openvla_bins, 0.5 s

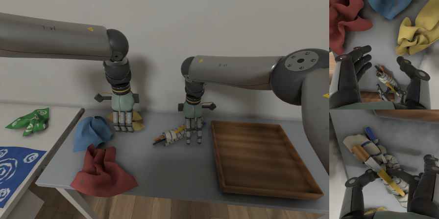R 113 77 729, 0 76 65, 8 65 -76, 0, tips 0 -8 129, 23 91 138, 0 10 130, -23 91 138. L -142 48 624, -1 75 66, 6 -65 75, 60, tips 0 40 145, 23 -37 147, 0 -38 146, -23 -38 147. Base. Camera 552, 0 -76 -66

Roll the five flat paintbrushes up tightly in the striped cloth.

130 122 124 128 128 128 1 128 128 128 128 129 128 128 128 128 128 128 128 128 128 128 128 128 128 122 128 128 128 128 128 128 128 128 128 128 128 128 128 128 128
